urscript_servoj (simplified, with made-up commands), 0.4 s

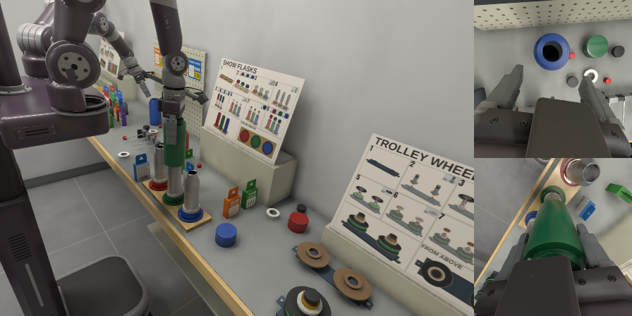R joints 14 14 19 136 2 12 -154, 293 -243 263, -1 1 -100, 67 74 0, 70. L joints 40 53 36 38 30 43 -76, 547 500 196, 39 -11 -92, -27 -96 1, 88. Torso joints 853. Base. Camera -97 -918 598, 63 62 -46, 74 -67 10
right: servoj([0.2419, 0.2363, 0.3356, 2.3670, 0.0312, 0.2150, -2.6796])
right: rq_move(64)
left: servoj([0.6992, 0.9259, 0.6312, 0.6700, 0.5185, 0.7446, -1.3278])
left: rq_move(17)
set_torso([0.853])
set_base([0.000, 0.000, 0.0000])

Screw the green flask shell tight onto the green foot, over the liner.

right: servoj([0.2384, 0.4624, 0.4814, 2.2566, -0.0070, -0.0526, -2.6368])
right: rq_move(101)
left: servoj([0.6997, 0.9274, 0.6327, 0.6698, 0.5201, 0.7418, -1.3303])
set_torso([0.855])
